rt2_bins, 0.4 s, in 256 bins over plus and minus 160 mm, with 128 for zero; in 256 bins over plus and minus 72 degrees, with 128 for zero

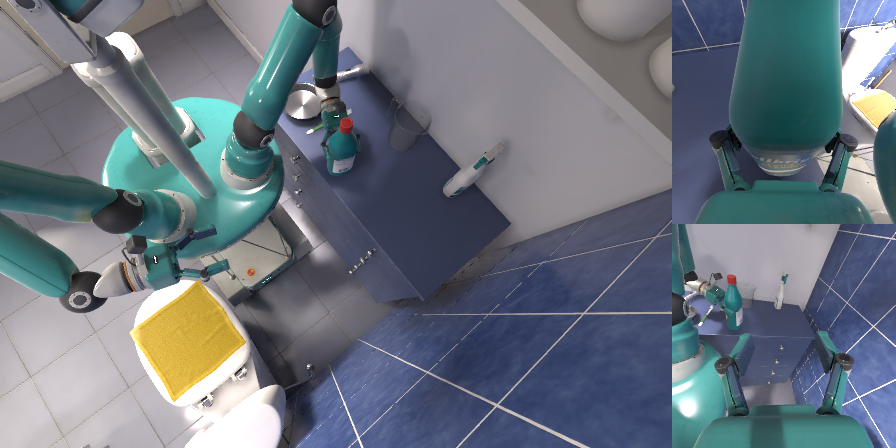R 323 -44 367, 25 95 -18, 94 -19 28, 77. L 228 388 128, 87 -34 -37, -37 -93 -2, 82. Camera 541 18 1028, -16 23 -96, 62 78 8

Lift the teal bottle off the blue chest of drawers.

0 131 143 118 113 147 141 90 189 119 138 134 122 118 61
